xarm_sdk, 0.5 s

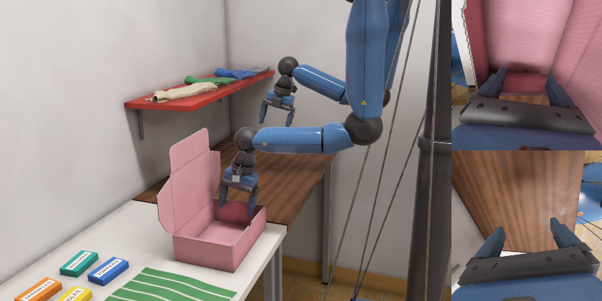R 465 -122 230, 25 3 -97, -96 -10 -25, 93. L 406 287 73, 19 3 -98, 98 10 20, 83. Base. Camera -203 1314 642, 50 -81 -31, -86 -51 -5
right.set_servo_cartesian([464.8, -122.2, 229.9, -165.6, 0.4, -84.0])
right.set_gripper_position(843)
left.set_servo_cartesian([406.2, 287.4, 72.9, 168.7, -0.4, 95.8])
left.set_gripper_position(750)
base.move(0.0, 0.0, 0.0)

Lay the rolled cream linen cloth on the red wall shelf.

right.set_servo_cartesian([464.7, -122.2, 230.0, -165.6, 0.4, -84.0])
left.set_servo_cartesian([397.2, 285.0, 141.4, 168.7, -0.4, 95.8])
left.set_gripper_position(787)
base.move(0.0, 0.1, 0.0)
